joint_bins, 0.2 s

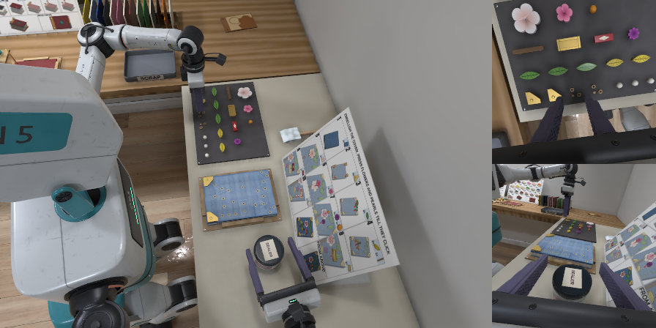R joints 81 77 -88 101 -20 61 -87, 438 -186 96, 7 95 -31, 100 -7 0, 105. L joints 116 72 -103 107 -78 100 23, 406 378 63, 0 -1 -100, -20 -98 1, 43. Torso joints 206. Base. Camera 284 -343 898, 20 45 -87, 94 -35 3

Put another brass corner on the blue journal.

128 128 128 128 128 128 128 208 122 135 127 115 120 126 107 85 128 128 128 128
